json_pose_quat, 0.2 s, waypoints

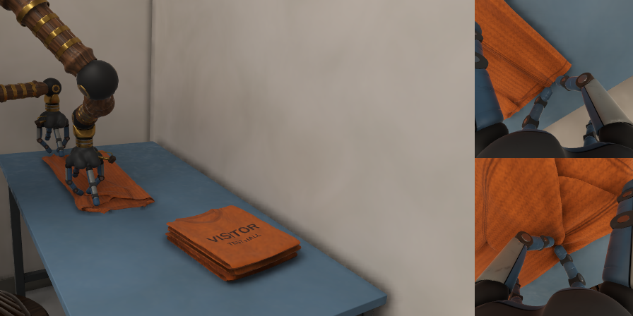R 416 -141 819, 1 3 -100, -99 17 0, 8, tips 0 -13 175, 143 0 160, 0 15 176, -142 0 161. L 495 344 843, 0 0 -100, -99 17 0, 17, tips 0 19 179, 145 0 157, 0 -18 179, -142 0 161. Base. Camera -290 -1683 1489, 66 69 -30, 74 -67 7
{"right": {"position": [0.416, -0.141, 0.819], "rotation": [0.013, -0.644, 0.765, 0.009], "gripper": 0.008, "thumb": [0.000, -0.013, 0.175], "index": [0.143, 0.000, 0.160], "middle": [0.000, 0.015, 0.176], "ring": [-0.142, 0.000, 0.161]}, "left": {"position": [0.495, 0.344, 0.843], "rotation": [0.000, 0.644, -0.765, -0.002], "gripper": 0.017, "thumb": [0.000, 0.019, 0.179], "index": [0.145, 0.000, 0.157], "middle": [0.000, -0.018, 0.179], "ring": [-0.142, 0.000, 0.161]}, "base": [0.000, 0.000, 0.000]}

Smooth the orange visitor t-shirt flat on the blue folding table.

{"right": {"position": [0.416, -0.141, 0.815], "rotation": [0.012, -0.644, 0.765, 0.010], "gripper": 0.017, "thumb": [0.000, -0.018, 0.178], "index": [0.144, 0.000, 0.159], "middle": [0.000, 0.018, 0.178], "ring": [-0.143, 0.000, 0.160]}, "left": {"position": [0.489, 0.326, 0.844], "rotation": [0.001, 0.644, -0.765, -0.001], "gripper": 0.018, "thumb": [0.000, 0.019, 0.178], "index": [0.146, 0.000, 0.157], "ring": [-0.147, 0.000, 0.157]}}
